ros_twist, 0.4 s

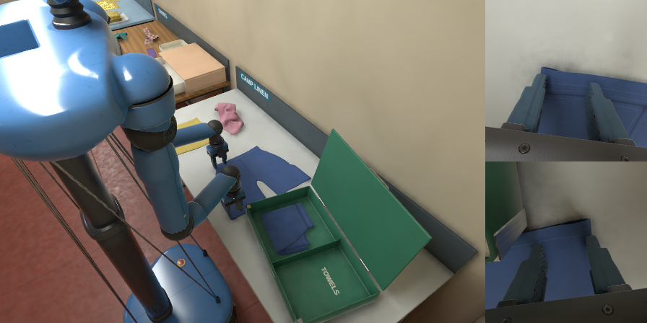R 340 -82 30, 0 0 -100, -100 9 0, 45. L 434 201 29, 0 -1 -100, 100 -4 0, 45. Base. Camera -37 -791 1111, 37 61 -70, 83 -56 -4

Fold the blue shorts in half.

right_twist: {linear: {x: 0.001, y: 0.000, z: -0.005}, angular: {x: 0.00, y: 0.00, z: 0.00}}
right_gripper: {position: 0.045}
left_twist: {linear: {x: -0.001, y: -0.001, z: -0.011}, angular: {x: 0.00, y: 0.00, z: 0.00}}
left_gripper: {position: 0.045}
cmd_vel: {linear: {x: 0.000, y: 0.000}, angular: {z: 0.000}}
